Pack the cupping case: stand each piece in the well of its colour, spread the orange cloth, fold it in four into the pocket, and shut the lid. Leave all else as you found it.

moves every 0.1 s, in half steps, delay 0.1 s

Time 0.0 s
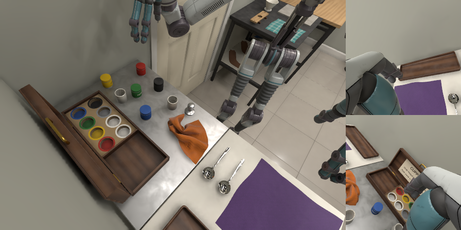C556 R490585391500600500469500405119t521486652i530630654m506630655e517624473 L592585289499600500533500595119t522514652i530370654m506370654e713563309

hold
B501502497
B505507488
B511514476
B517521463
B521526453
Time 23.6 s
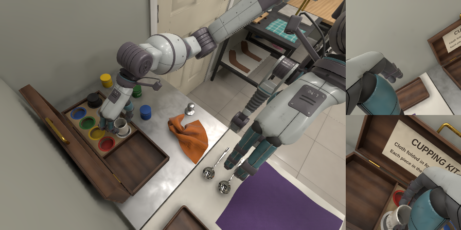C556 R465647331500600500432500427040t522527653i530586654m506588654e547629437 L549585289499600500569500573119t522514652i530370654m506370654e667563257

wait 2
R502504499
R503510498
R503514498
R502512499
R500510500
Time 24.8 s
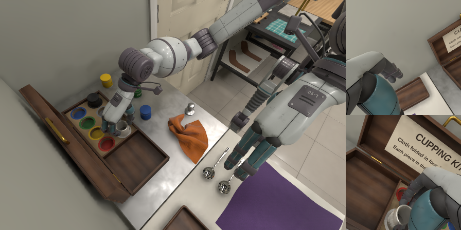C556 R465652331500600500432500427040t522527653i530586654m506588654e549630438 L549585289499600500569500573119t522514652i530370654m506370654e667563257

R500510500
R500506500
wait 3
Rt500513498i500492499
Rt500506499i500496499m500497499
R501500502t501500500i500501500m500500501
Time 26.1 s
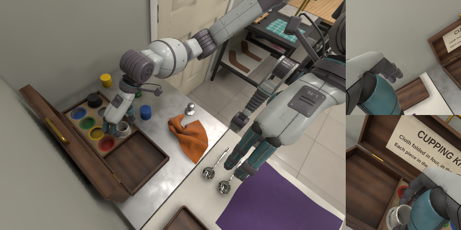C556 R466654332500600500432500427044t522525653i530589655m506590654e549631439 L549585289500600500569500573119t522514652i530370654m506370654e667563257

R505464504t500492500i500509500m500509500
R520456523t499494500m500507500
R539464545m500503500
R554480563
R561490571499500498500
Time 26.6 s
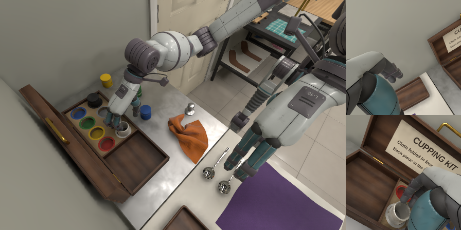C556 R472646339499600500432500427059t521518653i530598655m505598654e551632447 L549585288500600500569500573119t522514652i530370654m506370654e667563257

R566498575
R562502568e542520570
R547512551e537518553
R529522532
R513520515
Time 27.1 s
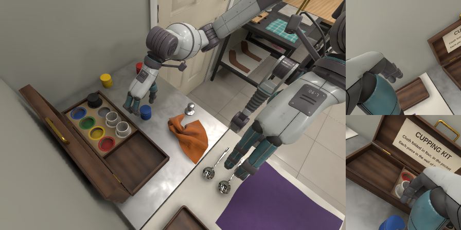C556 R486647354500600500432500427059t521518653i530598655m505598654e560636463 L549585289499600500569500573119t522514652i530370654m506370654e667563257

hold
hold
R500502500
hold
hold
R500516500t500503500i500498500m500498500
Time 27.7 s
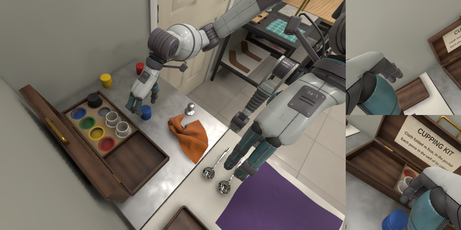C556 R486648355500600500432500427059t521518653i530598655m505598654e560637464 L549585289499600500569500573119t522514652i530370654m506370654e667563257

R502534499500502500500t500506500i500495500m500495500
R502542499
R501536497t500505500i500495500m500495500
R500522500t500504500i500495500m500495500
Ri500495500m500495500
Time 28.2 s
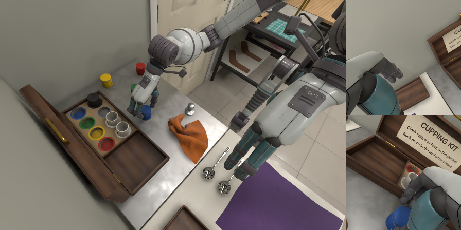C556 R486656354501600500431500427048t521524653i530592655m506592654e563639464 L549585289499600500569500573119t522514652i530370654m506370654e667563257

Rt500503500i500495500m500495500
Rt500499500i500495500m500501500
Ri500495500m500501500
Rt500502500i500499500m500499500
Rt501509499i500497499m500496499
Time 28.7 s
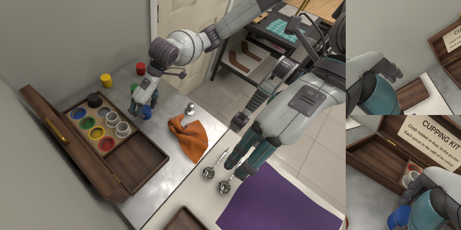C556 R486656355500600500431500427044t521524653i530586655m505590655e563639464 L549585289499600500569500573119t522514652i530370654m506370654e667563257

R500496500t501515498i499494499m500494499
R500478500t501516497i499492498
R497454499500498500500i500491498m501494499
R493424499i500490498m501493498
R483408498500496500500
